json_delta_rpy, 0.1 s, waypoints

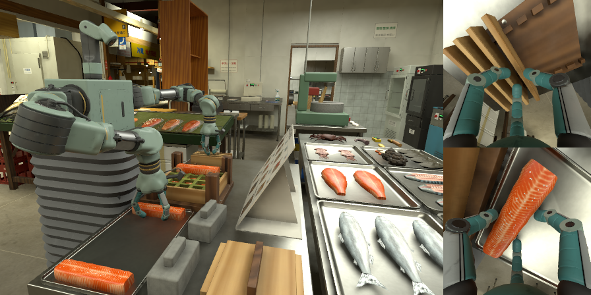R 361 -189 23, 1 17 -99, -1 -99 -17, 67, tips 0 -44 147, 34 20 147, -36 20 146. L 378 362 84, 0 0 -100, 0 -100 0, 26, tips 0 21 147, 18 -11 147, -18 -11 147. Base. Camera 743 -902 427, -23 94 -24, 97 24 1

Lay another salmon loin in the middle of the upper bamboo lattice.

{"right": {"position": {"x": 0.3, "y": 2.6, "z": -2.8}, "grip": 0.37, "thumb": {"thumb_x": 0.0, "thumb_y": 1.0, "thumb_z": 0.0}, "index": {"index_x": -8.0, "index_y": -4.2, "index_z": -0.1}, "middle": {"middle_x": 10.0, "middle_y": -6.0, "middle_z": 0.0}}, "left": {"position": {"x": 0.5, "y": 0.5, "z": -0.5}, "rotation": {"roll": -0.1, "pitch": 0.0, "yaw": 0.3}, "index": {"index_x": -0.1, "index_y": 0.1, "index_z": 0.0}, "middle": {"middle_x": -0.3, "middle_y": -0.3, "middle_z": 0.1}}, "base": {"forward": 0.6, "left": 0.3, "turn_left": 0.0}}
